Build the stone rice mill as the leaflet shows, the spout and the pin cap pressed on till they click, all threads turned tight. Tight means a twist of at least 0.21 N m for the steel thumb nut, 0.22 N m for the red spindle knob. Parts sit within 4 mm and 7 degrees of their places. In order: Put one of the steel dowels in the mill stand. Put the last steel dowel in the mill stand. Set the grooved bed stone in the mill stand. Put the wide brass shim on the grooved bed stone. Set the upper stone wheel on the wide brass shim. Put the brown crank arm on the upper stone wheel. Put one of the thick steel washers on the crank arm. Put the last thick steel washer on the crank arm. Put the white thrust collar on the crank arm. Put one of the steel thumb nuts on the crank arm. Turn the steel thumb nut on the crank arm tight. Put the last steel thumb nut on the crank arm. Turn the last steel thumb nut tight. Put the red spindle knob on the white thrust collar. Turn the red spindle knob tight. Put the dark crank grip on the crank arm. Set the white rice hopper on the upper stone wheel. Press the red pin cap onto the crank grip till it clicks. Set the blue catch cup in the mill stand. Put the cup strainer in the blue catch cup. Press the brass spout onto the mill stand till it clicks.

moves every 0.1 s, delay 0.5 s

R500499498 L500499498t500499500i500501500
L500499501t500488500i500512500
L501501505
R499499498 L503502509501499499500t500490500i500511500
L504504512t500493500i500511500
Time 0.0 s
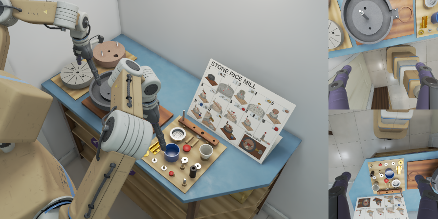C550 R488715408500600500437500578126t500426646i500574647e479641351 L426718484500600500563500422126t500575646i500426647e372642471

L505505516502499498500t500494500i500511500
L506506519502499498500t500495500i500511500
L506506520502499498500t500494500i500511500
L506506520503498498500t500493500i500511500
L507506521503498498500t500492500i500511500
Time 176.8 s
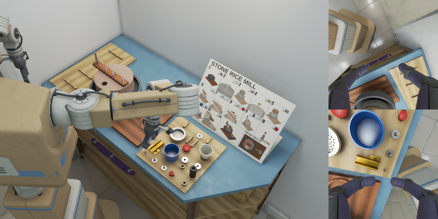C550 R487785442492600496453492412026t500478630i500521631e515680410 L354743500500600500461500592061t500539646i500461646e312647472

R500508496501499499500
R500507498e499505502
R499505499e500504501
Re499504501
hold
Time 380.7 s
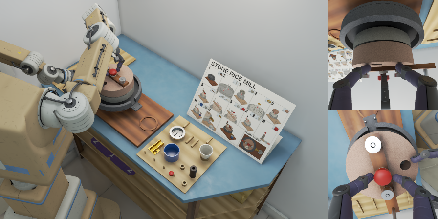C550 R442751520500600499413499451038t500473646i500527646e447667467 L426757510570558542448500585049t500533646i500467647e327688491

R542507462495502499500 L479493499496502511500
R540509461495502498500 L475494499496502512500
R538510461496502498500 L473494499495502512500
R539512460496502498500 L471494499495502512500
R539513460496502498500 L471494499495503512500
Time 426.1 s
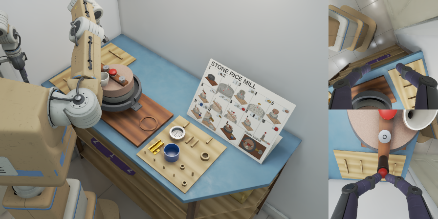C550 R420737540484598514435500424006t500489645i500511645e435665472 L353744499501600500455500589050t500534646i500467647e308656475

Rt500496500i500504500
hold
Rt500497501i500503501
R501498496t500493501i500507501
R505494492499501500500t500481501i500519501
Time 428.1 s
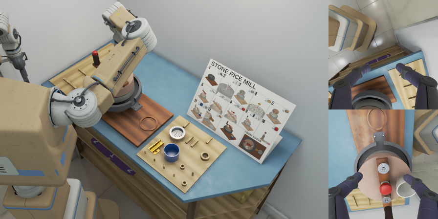C550 R458745506492600501421494439083t500450646i500550647e486660456 L353744499501600500455500589050t500534646i500467647e307655475

R531517459496505497500e520509475
R530518458496505497500e518508474
R529518459497505497500
R529519458497506497500
R528519458496506497500
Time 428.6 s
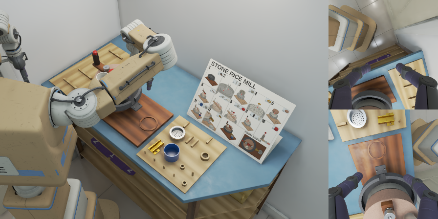C550 R478756483497600494415494447083t500450646i500550647e501665442 L353744499501600500455500589050t500534646i500467647e307655475

R528521458496505496500
R526523459497505496500
R524525460497506496500
R521526465497506496500
R516526473497505496500e501512493 Le503500500
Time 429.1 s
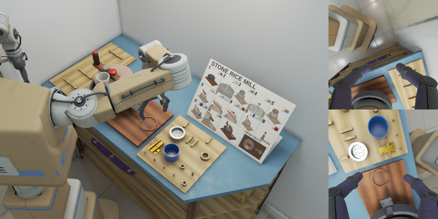C550 R493765463500599488410495456083t500450646i500550647e510672426 L353743499500600500455500589050t500534646i500467647e307656475

R509523484e499512501
R503517493499501498500e498509506
R500508499500501499500
hold
hold
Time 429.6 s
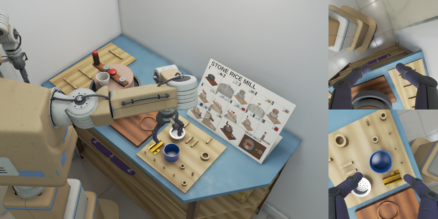C550 R507780443506598481406499466083t500450646i500550647e513678415 L353743499501600500455500589050t500534646i500467647e307656475

hold
R498506500
R498514501
R498517501
R499514501
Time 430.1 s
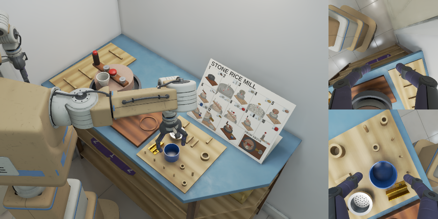C550 R508786441507598480405500467083t500450646i500550647e513681416 L353744499500600500455500589050t500534646i500467647e307655475

R499512499e497509506
R499509498
R499504499
hold
hold
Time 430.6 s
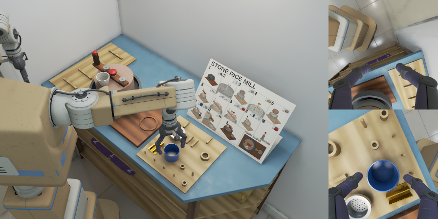C550 R508793442507598480405500467083t500450646i500550647e512683421 L353744499500600500455500589050t500534646i500467647e307655475

Rt500506500i500495500
Rt500512500i500489500
Ri500489500
Rt500507500i500488500
Rt500495500i500497500
Rt500500499i500492499
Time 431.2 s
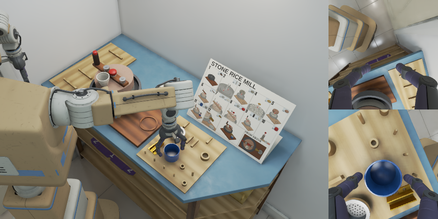C550 R508795442507598480405500467081t500451646i500549647e511685421 L353744499500600500455500589050t500534646i500467647e307655475

Rt500506499i500486498
Rt500508499i500486497
Rt500513499i500482497
Rt500514498
hold
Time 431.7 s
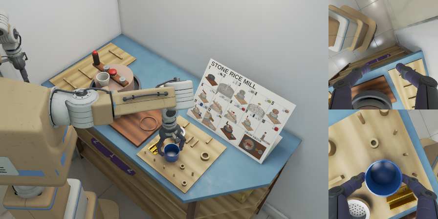C550 R508795442507598480405500467067t500456646i500539647e511685421 L353744499500600500455500589050t500534646i500467647e307655475

hold
R498486501500498500500t500512499i500482497
R495474506500497500500
R489472519501495500500
R482475532500492500500
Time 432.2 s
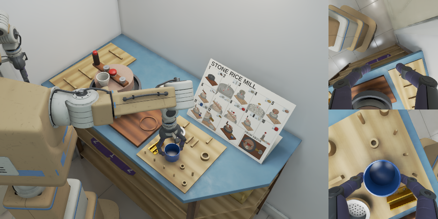C550 R508795442507598480405500467063t500458646i500538646e511685421 L353744499500600500455500589050t500534646i500467647e307655475

R477482540500491500500
R474488543500491500500
R473493542500491500500
R471495541500491500500
R470498541500491500500e470502544
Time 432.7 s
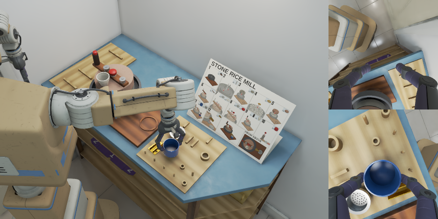C550 R505787447508598482408500462064t500458646i500538647e511682424 L353743499500600501455500589050t500534646i500467647e307655475

R470501538500492500500
R473505533500492499500
R478510524501493499500
R487513513501495500500
R494512505
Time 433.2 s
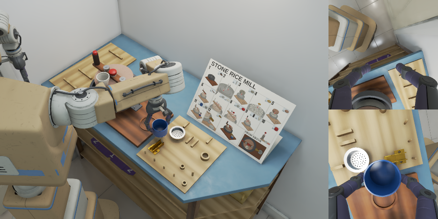C550 R490783472510598483416499446064t500458646i500538647e499683445 L353744499500600501455500589050t500534646i500467647e307655475

R498507500
hold
hold
hold
R500499499
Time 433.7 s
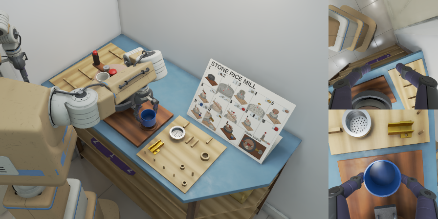C550 R481789484513598484422500437064t500458646i500538647e488687456 L353744499500600500455500589050t500534646i500467647e307655475

R500501499
R500503499499500499500
R499503499
R499503499
R499504499
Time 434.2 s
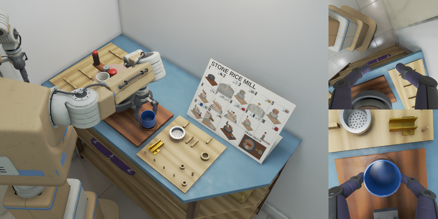C550 R481790484513598484422500437064t500458646i500538647e488688456 L353744499500600500455500589050t500534646i500467647e307655475

R499502499
R499500499
hold
hold
Rt500506500i500491499
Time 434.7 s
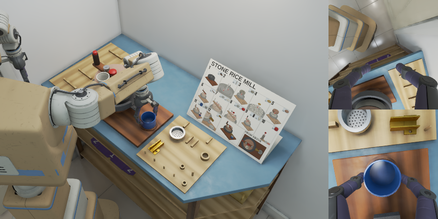C550 R481793484513598483422500437064t500458646i500538647e486690457 L353744499500600500455500589050t500534646i500467647e307655475

Rt500501500i500500501
Rt500498500i500502500
Rt500496500i500504500
Rt500492500i500509500
Rt500494500i500508500
Rt500499500
Ri500502499
R499493499
R499484499
R503477496501502501500t500497500i500503500
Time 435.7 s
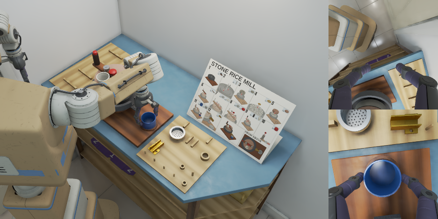C550 R481793484513598483422500437077t500451646i500545647e486690457 L353744499500600500455500589050t500534646i500467647e307655475

R510476491503506501500
R520481486504511502500
R529488481505514502500
R535493479506515503500
R537497480506516503500
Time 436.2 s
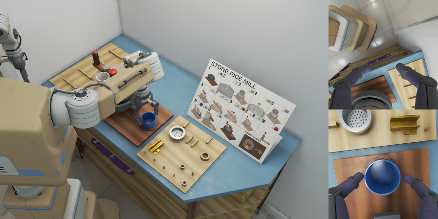C550 R481789484513598484422500437080t500451646i500548646e488687455 L353744499500600500455500589050t500534646i500467647e307655475

R538500482506516502500
R538503484506515502500
R537505485506514502500
R532506487505513502500
R521507492504510502500
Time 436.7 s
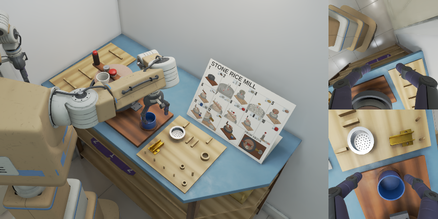C550 R495783477506599490410501456085t500449646i500551646e504683438 L353744499500600500455500589050t500534646i500467647e307655475

R509508496
R503507498501502500500
hold
hold
hold
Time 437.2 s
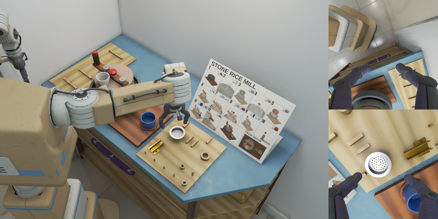C550 R515786469500600499402500482086t500449646i500551646e510684426 L353743499500600500455500589050t500534646i500467647e307655475

R498506499
R497514499e495506511
R497517499
R499515500
R499512499
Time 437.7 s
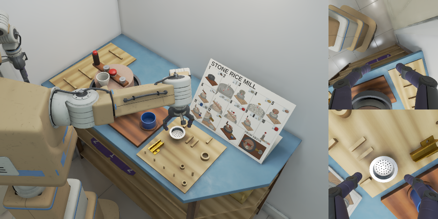C550 R516789469500600500401500484086t500449646i500551646e510685426 L353744499500600500455500589050t500534646i500467647e307655475

R499509498
R499504498
hold
hold
Rt500508500i500494500
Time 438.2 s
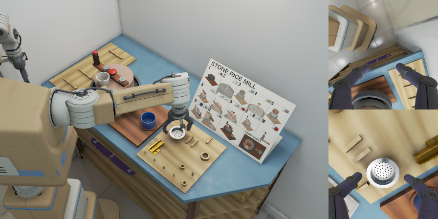C550 R515797470500600500401500484086t500449646i500551646e507689430 L353744499500600500455500589050t500534646i500467647e307655475

Rt500514500i500488500
Rt500512500i500488500
Rt500506500i500489500
Rt500495500i500495500
Rt500500499i500489499
Rt500507499i500484498
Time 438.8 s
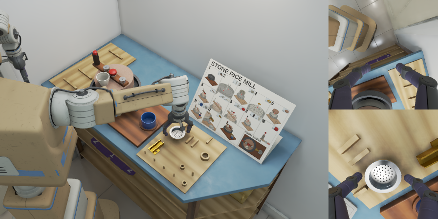C550 R515799469500600500401500484073t500456646i500546646e507689430 L353744499500600500455500589050t500534646i500467647e307655475

Rt500510499i500487498
Rt500515499i500484498
hold
hold
R493487500500498500500t500512499i500483498
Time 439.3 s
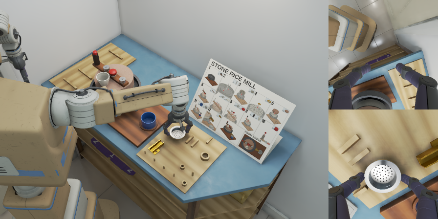C550 R515799469500600500401500484068t500455646i500540646e507689430 L353744499500600500455500589050t500534646i500467647e307655475

R486476502501494500500
R476468505501490501500
R467466508501486502500
R464467510501484502500
R464471512501483501500
R463480515500483500500
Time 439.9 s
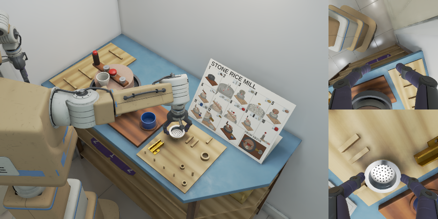C550 R513794470500600501402500480067t500457646i500540647e508687428 L353744499500600500455500589050t500534646i500467647e307655475

R461489519499483499500
R464498519499485499500e482498535
R468504516499488499500e481502533
R478506511499492499500
R488507504500496500500
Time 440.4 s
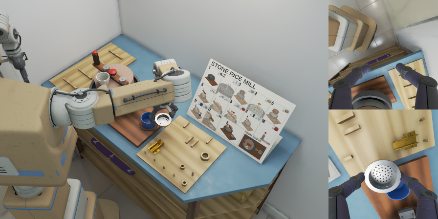C550 R493779477498600502413499450067t500457646i500540647e508681430 L353744499500600500455500589050t500534646i500467647e307655475

R496503500500498500500
hold
hold
hold
R499500500
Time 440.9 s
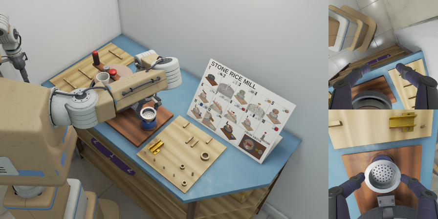C550 R482782484499600500422499437067t500457646i500540647e501682442 L353744499500600500455500589050t500534646i500467647e307655475

R500501500
R501502499
R500503499500500499500
R499503499
R499503499
R499503498
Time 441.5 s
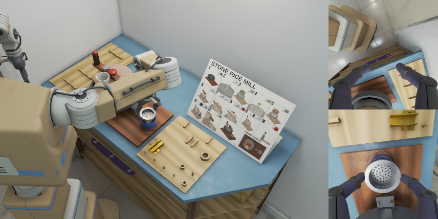C550 R481783484499600500423499436067t500457646i500540647e501683443 L353744499500600500455500589050t500534646i500467647e307655475

R499504498
R499503499
R499503499
R499503499
R499503499
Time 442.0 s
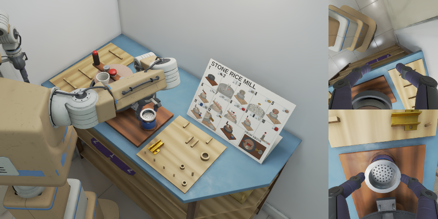C550 R482785484500600500423500436067t500457646i500540647e500684444 L353744499500600500455500589050t500534646i500467647e307655475

R499502499
hold
hold
Rt500506499i500491499
Rt500501500i500499500
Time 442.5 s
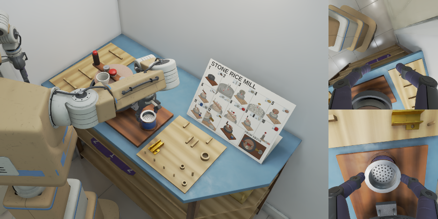C550 R482788484500600500423500436067t500457646i500540647e499685444 L353744499500600500455500589050t500534646i500467647e307655475

Rt500498500i500502500
Rt500496500i500504500
Rt500493500i500508500
Rt500495500
Rt500499500i500504500
hold
R499494497500498500500
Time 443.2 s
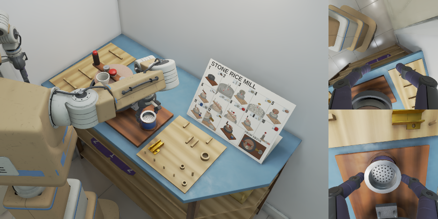C550 R482788484500600500423500436073t500454646i500543647e499686444 L353744499500600500455500589050t500534646i500467647e307655475

R500486495500493500500
R502482488501482500500t500513500i500488500
R505483476501468500500
R507487467501459500500t500510500i500488500
R508490465501455500500t500511500i500488500
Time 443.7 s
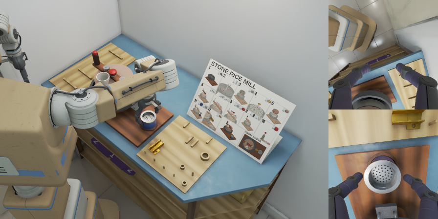C550 R482788484500600500423500436082t500450646i500549647e500685444 L353744499500600500455500589050t500534646i500467647e307655475

R508494465501455500500t500503500i500495500
R507498467501455500500t500512497i500482496e512494473
R507502468500455500500t500503499i500495499
R507507468500455500500t500513497i500482495
R507512470499458500500t500499502i500504502
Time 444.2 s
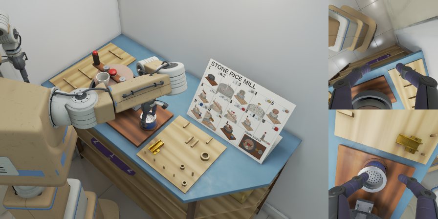C550 R486781470500600502479502402049t500467646i500533647e508680432 L353743499500600500455500589050t500534646i500467647e307655475

R505514475500463500500t500497502
R504514483500473500500
R501514491500484500500
R500510497500493500500
hold
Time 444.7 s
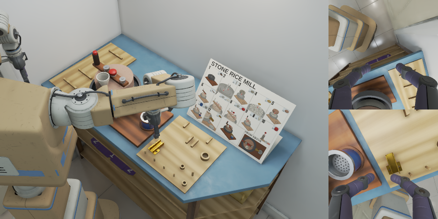C550 R489784455498600501548502412026t500477644i500519644e513680418 L353744499501600500455500589050t500534646i500467647e307655475

R499499499
hold
hold
R499506499
R499514499500500499500
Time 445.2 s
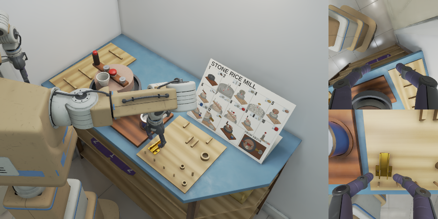C550 R491790451498600501570502429039t500472646i500528647e513682417 L353744499500600500455500589050t500534646i500467647e307655475

R499517499e496511510
R499515499e497511506
R499512498500501500500e497510505
R499509499
R499504499
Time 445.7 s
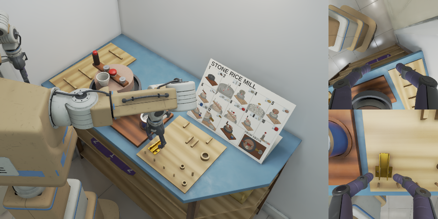C550 R491795451498600500570502429039t500472646i500528647e512683419 L353744499500600500455500589050t500534646i500467647e307655475

hold
hold
Rt500506500i500494500
Rt500512500i500488500
Rt500513500i500488500
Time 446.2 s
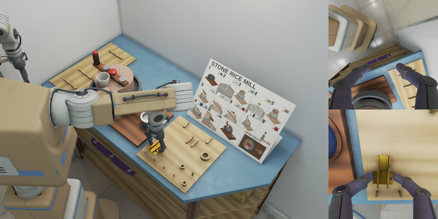C550 R490800451498600500570501428039t500472646i500528647e511687421 L353744499500600500455500589050t500534646i500467647e307655475

Rt500502499i500496499
Rt500504497i500491496
Rt500508497i500486495
R499499499t500510498i500486496
Rt500510497i500487496
Rt500510496i500485495
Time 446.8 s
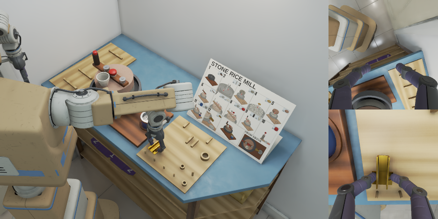C550 R490800451498600500570501428025t500480647i500522648e511687421 L353744499500600500455500589050t500534646i500467647e307655475

R499497500t500511496i500484494
R497487502500505500500i500482494
R493475507501511500500t500512496i500481493
R486467515501520500500t500513495i500480492
R480463524501528500500
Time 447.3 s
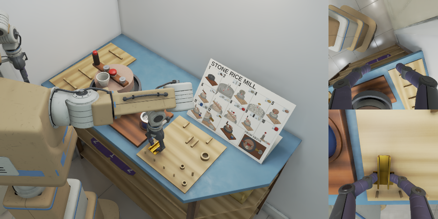C550 R490800451498600500570502428019t500483646i500518646e511687421 L353744499500600500455500589050t500534646i500467647e307655475

R477464530501535500500t500515494i500478491
R477466534501540500500i500477490
R478470537500545501500t500516493i500476489
R481474540499546501500t500517492i500475488e483493538
R483480544499544501500t500518492i500473488e478493542
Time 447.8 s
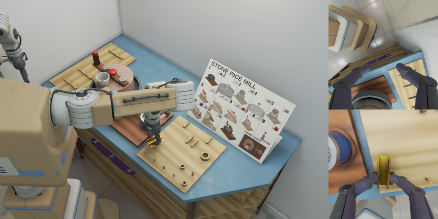C550 R486788457498600502548503412018t500483646i500518646e511684421 L353743499500600500455500589050t500534646i500467647e307655475

R486484545498540500500t500519492i500472487
R487489542498534500500i500471486
R488493536499528500500t500520491i500470485
R493500522500518500500
R497505510500511500500t500522490i500468484
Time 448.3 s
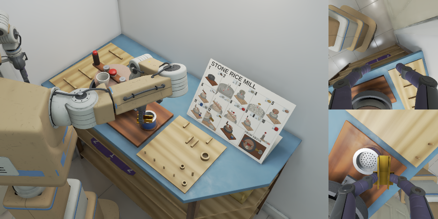C550 R475774478499600503473503404018t500483645i500518646e504680438 L353744499500600500455500589050t500534646i500467647e307655475

Ri500467483
Rt500523489i500466482
R499498499t500524488i500465481
Ri500464480
R498499499500501499500t500525487i500463479
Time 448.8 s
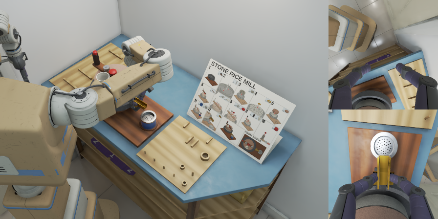C550 R471773494500600500434500425018t500483645i500518646e494681451 L353744499500600500455500589050t500534646i500467647e307655475

R498500500
R498502501
R497502501500501500500
R497502500
R498503500
R499503499500500499500
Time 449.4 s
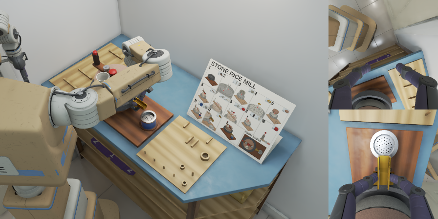C550 R471773494500600500433501426017t500484645i500518646e494681451 L353744499500600500455500589050t500534646i500467647e307655475

R499503499
R499503498
R499504498
R499504499
R499503499
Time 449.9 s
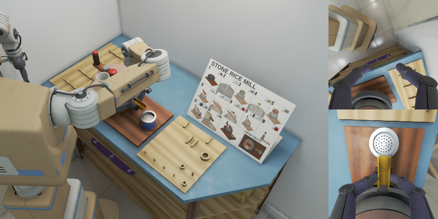C550 R470776495500600500432500426017t500484645i500518646e492683452 L353744499500600500455500589050t500534646i500467647e307655475

R499503499
R499503499
R499503499
hold
R499498499
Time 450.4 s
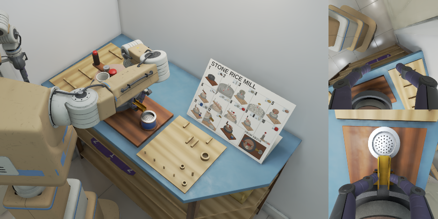C550 R470779495501600500432501426017t500484645i500518646e492684453 L353744499500600500455500589050t500534646i500467647e307655475

hold
hold
hold
hold
hold
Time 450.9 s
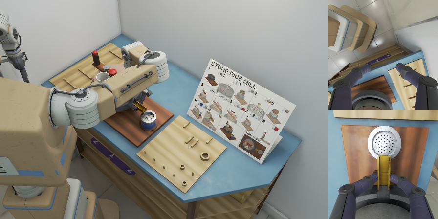C550 R470780495501600500432501426017t500484645i500518646e491685453 L353743499501600501455500589050t500534646i500467647e307655475

R498502499
R498505499
R499507499
R499510499
hold
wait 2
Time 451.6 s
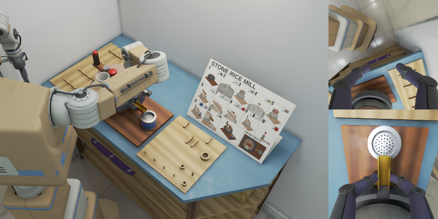C550 R470780495501600500432501426017t500484645i500517646e491685453 L353743499501600501455500589050t500534646i500467647e307655475

R499512499
R499514499
R498514499
hold
hold
R498509499
